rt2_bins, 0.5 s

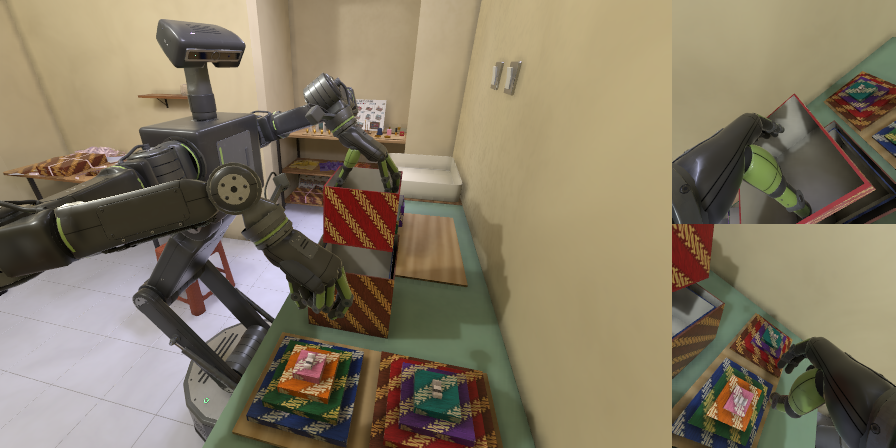R 453 -383 238, -1 0 -100, 100 0 -1, 38, tips 15 20 124, 24 74 126, 6 73 125, -10 40 66, -22 39 60. L 481 -100 329, 1 -1 -100, -100 4 -1, 96, tips 17 21 119, 21 -102 126, 4 -102 126, -13 -107 122, -27 -102 103. Base. Camera 574 -729 581, -22 85 -47, 97 25 0

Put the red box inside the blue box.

0 128 128 128 128 128 128 155 128 128 128 128 128 128 128 128 128 128 128 128 128 128 128 119 117 93 128 128 128 0 128 128 128 128 128 128 128 128 128 128 128 128 128 128 128 128 128 128
